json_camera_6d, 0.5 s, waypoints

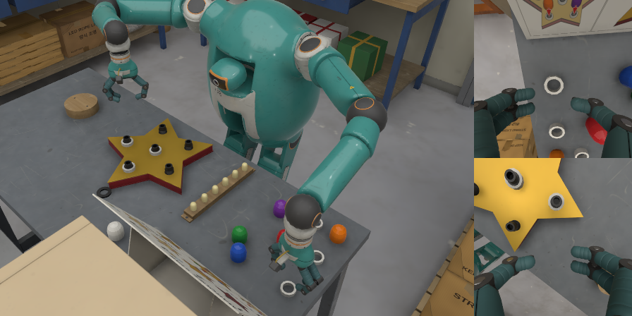R -359 -193 1431, -1 76 65, -99 6 -9, 48, tips 0 -33 129, 12 32 131, -12 32 131. L 130 283 1031, -1 75 66, -67 -50 55, 48, tips 0 33 129, 12 -32 131, -12 -32 130. Base. Camera 948, 1 -75 -66
{"right": {"position": [-0.359, -0.193, 1.431], "rotation": [0.110, 0.649, -0.753, -0.994, 0.063, -0.091], "gripper": 0.048, "thumb": [0.000, -0.033, 0.129], "index": [0.012, 0.032, 0.131], "middle": [-0.012, 0.032, 0.131]}, "left": {"position": [0.130, 0.283, 1.031], "rotation": [-0.744, 0.436, -0.506, -0.668, -0.502, 0.550], "gripper": 0.048, "thumb": [0.000, 0.033, 0.129], "index": [0.012, -0.032, 0.131], "middle": [-0.012, -0.032, 0.130]}, "base": [0.000, 0.000, 0.000]}

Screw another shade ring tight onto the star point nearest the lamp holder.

{"right": {"position": [-0.359, -0.193, 1.431], "rotation": [0.110, 0.649, -0.753, -0.994, 0.063, -0.090], "gripper": 0.049, "thumb": [0.000, -0.033, 0.129], "index": [0.012, 0.032, 0.130], "middle": [-0.012, 0.032, 0.130]}, "left": {"position": [0.126, 0.320, 1.063], "rotation": [-0.744, 0.438, -0.504, -0.668, -0.493, 0.558], "gripper": 0.047, "thumb": [0.000, 0.031, 0.129], "index": [0.012, -0.030, 0.131], "middle": [-0.012, -0.030, 0.130]}, "base": [0.000, 0.000, 0.000]}
